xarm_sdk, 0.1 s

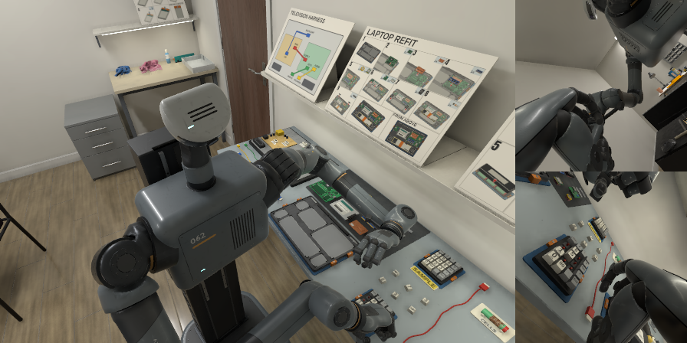R 452 213 60, 37 3 -93, 18 98 10, 23, tips 17 19 108, 26 73 109, 6 44 75, -13 40 67. L 327 298 143, 19 -79 -58, -1 59 -81, 11, tips 17 -27 108, 26 -66 109, 6 -43 75, -13 -41 67. Base. Camera 550 -190 877, -64 45 -62, 61 79 -6
right.set_servo_cartesian([452.1, 213.1, 60.3, 173.8, 21.0, 167.2])
right.set_gripper_position(201)
right.move_thumb(17.3, 19.4, 107.5)
right.move_index(26.4, 73.3, 108.8)
right.move_middle(5.6, 43.8, 75.1)
right.move_ring(-13.1, 40.3, 66.8)
left.set_servo_cartesian([326.9, 298.0, 143.4, -125.6, 6.2, -170.9])
left.set_gripper_position(101)
left.move_thumb(17.4, -26.7, 107.7)
left.move_index(25.7, -65.7, 108.9)
left.move_middle(5.6, -43.5, 75.1)
left.move_ring(-13.1, -40.5, 67.1)
base.move(0.0, 0.0, 0.0)

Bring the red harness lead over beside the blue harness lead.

right.set_servo_cartesian([468.3, 217.3, 43.1, 173.8, 21.0, 166.7])
right.set_gripper_position(200)
right.move_thumb(17.3, 19.5, 107.5)
right.move_index(26.3, 73.5, 108.8)
right.move_middle(5.6, 44.5, 75.1)
right.move_ring(-13.1, 40.0, 67.0)
left.set_servo_cartesian([327.2, 298.2, 143.3, -125.6, 6.2, -170.9])
left.move_thumb(17.3, -26.6, 107.3)
left.move_index(25.6, -66.3, 109.0)
left.move_middle(5.6, -43.4, 75.1)
left.move_ring(-13.1, -40.5, 67.2)
base.move(0.2, 0.0, 0.0)
